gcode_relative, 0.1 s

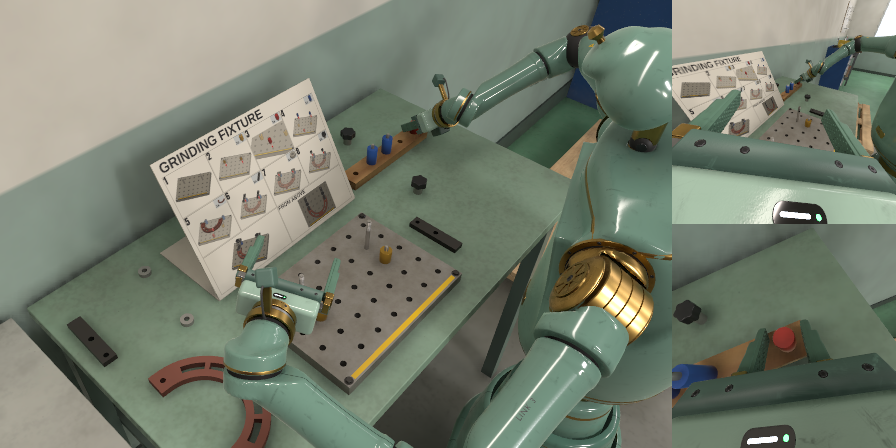R 552 -444 43, 67 -35 -66, -46 -89 1, 43. L 494 309 283, 23 -97 -7, -96 -22 -16, 110. Base. Camera 192 858 960, 29 -66 -70, -90 -43 3

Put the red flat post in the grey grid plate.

T1 G91 G1 X0.0 Y0.0 Z0.0 A0.0 B0.0 C0.0 S2.9
